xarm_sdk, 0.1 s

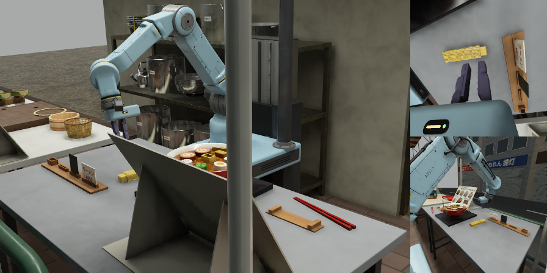R 612 95 139, 3 34 -94, 100 -10 0, 14. Base. Camera 1310 1266 540, -64 -71 -29, -74 67 -3
arm.set_servo_cartesian([611.7, 95.2, 139.4, -179.8, -20.1, 84.2])
arm.set_gripper_position(165)
base.move(0.0, 0.0, 0.0)

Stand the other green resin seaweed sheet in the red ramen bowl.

arm.set_servo_cartesian([646.8, 49.2, 130.6, -180.1, -19.9, 86.3])
base.move(0.0, -0.1, 0.0)
